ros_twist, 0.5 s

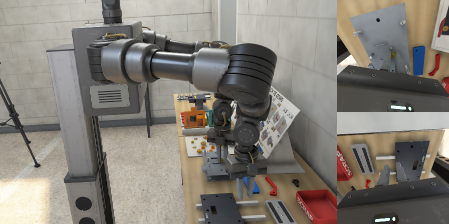R 438 -279 95, 0 0 -100, -98 -19 0, 19. L 421 23 60, 0 0 -100, 91 -42 0, 13. Base. Camera 232 -1069 637, -1 95 -32, 100 -1 -6

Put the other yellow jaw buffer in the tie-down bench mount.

right_twist: {linear: {x: 0.000, y: 0.000, z: 0.000}, angular: {x: 0.00, y: 0.00, z: 0.00}}
right_gripper: {position: 0.019}
left_twist: {linear: {x: 0.000, y: 0.001, z: 0.006}, angular: {x: 0.00, y: 0.00, z: 0.00}}
left_gripper: {position: 0.028}
cmd_vel: {linear: {x: 0.000, y: 0.000}, angular: {z: 0.000}}
